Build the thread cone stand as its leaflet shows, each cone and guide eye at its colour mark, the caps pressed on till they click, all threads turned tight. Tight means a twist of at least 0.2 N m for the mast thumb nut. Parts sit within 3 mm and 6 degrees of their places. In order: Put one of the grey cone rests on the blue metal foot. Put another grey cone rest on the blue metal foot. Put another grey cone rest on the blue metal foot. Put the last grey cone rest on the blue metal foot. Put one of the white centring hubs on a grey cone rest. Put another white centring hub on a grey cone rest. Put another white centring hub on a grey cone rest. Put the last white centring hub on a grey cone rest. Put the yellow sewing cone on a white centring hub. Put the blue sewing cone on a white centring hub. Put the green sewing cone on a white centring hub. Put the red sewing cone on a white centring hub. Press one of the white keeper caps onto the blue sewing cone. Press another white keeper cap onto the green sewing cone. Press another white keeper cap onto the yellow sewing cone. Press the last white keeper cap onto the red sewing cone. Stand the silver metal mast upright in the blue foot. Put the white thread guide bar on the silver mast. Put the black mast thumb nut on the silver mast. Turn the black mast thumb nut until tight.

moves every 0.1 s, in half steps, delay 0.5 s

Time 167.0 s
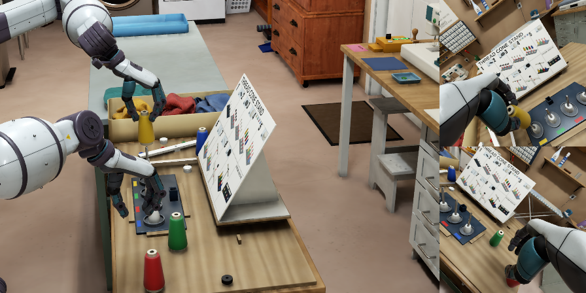C523 R447690605500600500593500536035t521530653i534585655m509586655e356629501 L441677717500600500401500488027t522466653i534420654m509418654e367613821

L500510500
hold
hold
hold
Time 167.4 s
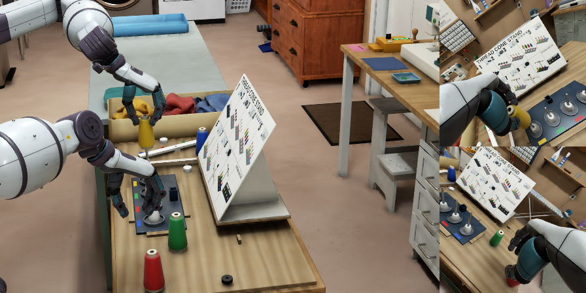C523 R448690605500600500593500536035t521530653i534585655m509586655e356629501 L441680717500600500401500488027t522466653i534420654m509418654e367615820

L499514498
L499534498e504514499
L499556498500502500500e504522499
L500570500e504530499
L501576502e504538499
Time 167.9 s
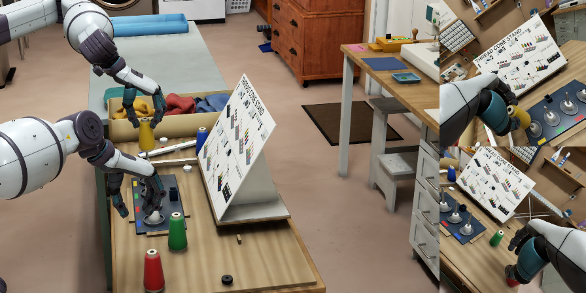C523 R448690605500600500593500536035t521530653i534585655m509586655e356629501 L441682717500600500401500488027t522466653i534420654m509418654e368616821

L500576500e506542498
L500560500e506532495
L500548500e505524496
L500532500e502516499
